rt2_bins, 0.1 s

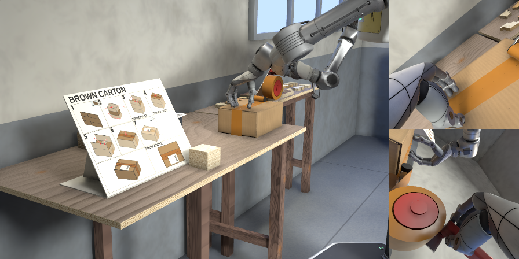R 338 -491 228, 83 -56 1, 47 70 53, 16, tips 16 34 134, 25 68 136, 6 65 135, -12 63 128. L 523 -236 121, 1 -1 -100, -83 56 -1, 46, tips 13 -20 134, 25 -82 135, 7 -82 135, -12 -83 131. Base. Camera 735 1703 485, -1 -97 -24, -100 1 0

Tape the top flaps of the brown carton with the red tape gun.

0 127 126 123 135 122 128 252 128 128 128 128 128 128 128 128 128 128 128 128 128 128 128 128 128 128 139 128 128 128 128 128 128 128 128 128 128 128 128 128 128 128
